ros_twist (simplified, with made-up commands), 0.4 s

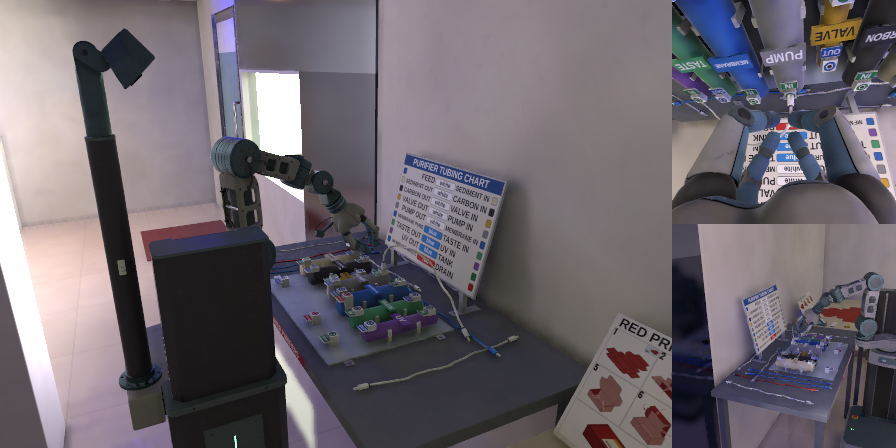R 186 -536 184, -10 -59 -80, 60 -68 42, 22, tips 0 -20 158, 20 0 157, 0 20 157, -21 0 157. Base. Camera -1074 139 728, 87 -39 -32, -41 -91 -2

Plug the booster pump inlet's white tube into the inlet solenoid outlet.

twist: {linear: {x: 0.000, y: 0.000, z: 0.000}, angular: {x: 0.00, y: 0.00, z: 0.00}}
gripper: {position: 0.022}
thumb: {thumb_x: 0.000, thumb_y: 0.000, thumb_z: 0.000}
index: {index_x: 0.000, index_y: 0.000, index_z: 0.000}
middle: {middle_x: 0.000, middle_y: 0.000, middle_z: 0.000}
ring: {ring_x: 0.000, ring_y: 0.000, ring_z: 0.000}
cmd_vel: {linear: {x: 0.047, y: 0.000}, angular: {z: 0.000}}
